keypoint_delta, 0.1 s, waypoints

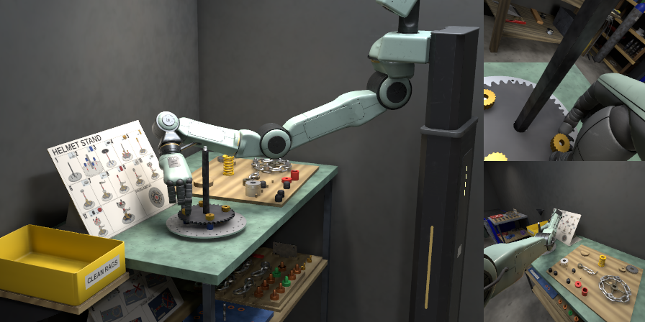R -167 698 1958, 9 100 -2, 21 -4 -98, 11, tips 18 35 148, 22 78 149, 8 52 81, -13 49 72. Camera 763, 0 27 96, 100 0 0

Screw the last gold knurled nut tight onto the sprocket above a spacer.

R500500498501499491501500513t502511497i500491498m500500506r500500505
